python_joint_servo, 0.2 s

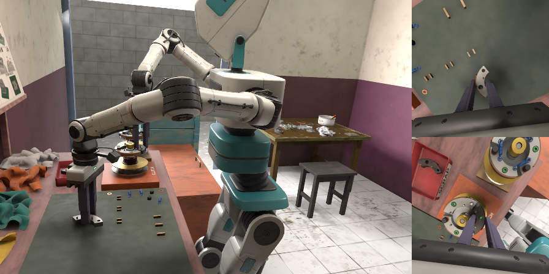R joints 129 20 -128 109 -58 61 131, 401 -88 977, 0 0 -100, -88 -47 0, 28. L joints 104 34 -126 78 -72 66 22, 543 247 876, 0 0 -100, 27 96 0, 28. Torso joints 373. Base. Camera 390 1071 1368, -20 -94 -29, -98 19 7
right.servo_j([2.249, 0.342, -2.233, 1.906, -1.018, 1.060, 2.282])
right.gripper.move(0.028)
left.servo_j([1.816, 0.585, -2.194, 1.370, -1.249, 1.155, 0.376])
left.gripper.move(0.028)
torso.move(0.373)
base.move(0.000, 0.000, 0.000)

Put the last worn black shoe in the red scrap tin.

right.servo_j([2.280, 0.356, -2.210, 1.902, -0.987, 1.100, 2.270])
right.gripper.move(0.000)
left.servo_j([1.865, 0.600, -2.175, 1.393, -1.237, 1.205, 0.346])
left.gripper.move(0.000)
